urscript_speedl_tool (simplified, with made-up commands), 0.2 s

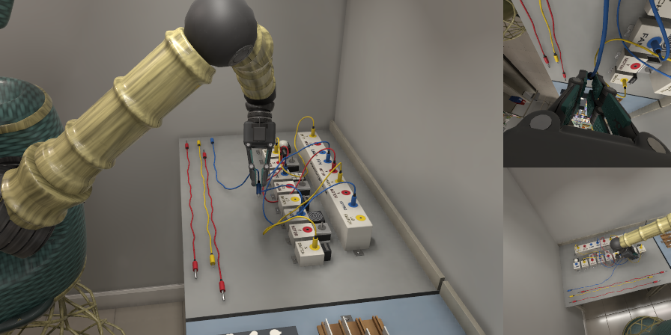R 23 639 1026, -1 83 -56, 100 0 -2, 12. Base. Camera 810, 0 51 86, 100 -1 0

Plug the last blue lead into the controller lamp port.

speedl(in_tool([0.115, 0.126, -0.193, 0.19, 0.85, 0.37]), a=5)
rq_move(255)
set_base([0.000, 0.000, 0.00])
